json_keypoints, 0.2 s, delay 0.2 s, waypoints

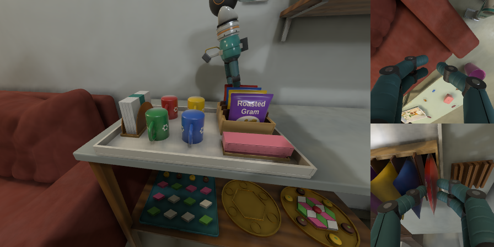R 525 -312 104, -17 -25 -95, 86 -52 -2, 14, tips 0 -17 145, 12 15 147, -12 14 147. L 419 401 206, 1 0 -100, -97 -24 -1, 13, tips 0 16 146, 12 -14 147, -12 -14 147. Base. Head -18 28. Camera 187 -28 195, 84 -27 -47, -31 -95 0
{"right": {"points": [545.3, -282.2, 218.7, 510.2, -303.0, 104.5, 539.4, -320.6, 103.9], "thumb": [0.0, -16.7, 145.5], "index": [11.5, 15.1, 146.6], "middle": [-11.5, 14.0, 146.8]}, "left": {"points": [417.9, 400.3, 325.9, 403.4, 396.8, 205.7, 435.1, 404.7, 206.1], "thumb": [0.0, 15.6, 145.6], "index": [11.5, -14.3, 147.0], "middle": [-11.5, -14.1, 146.6]}, "base": [0.0, 0.0, 0.000], "head": [-0.316, 0.489]}

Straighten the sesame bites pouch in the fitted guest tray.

{"right": {"points": [545.8, -284.0, 234.0, 508.8, -302.2, 119.8, 540.8, -321.4, 118.6], "thumb": [0.0, -18.1, 145.4], "index": [11.5, 16.5, 146.5], "middle": [-11.5, 15.9, 146.8]}, "left": {"points": [418.2, 400.6, 326.5, 403.9, 397.2, 206.3, 435.2, 404.9, 206.7], "thumb": [0.0, 15.7, 145.6], "index": [11.5, -14.4, 147.0], "middle": [-11.5, -14.2, 146.5]}, "base": [-0.3, -0.1, 0.000]}
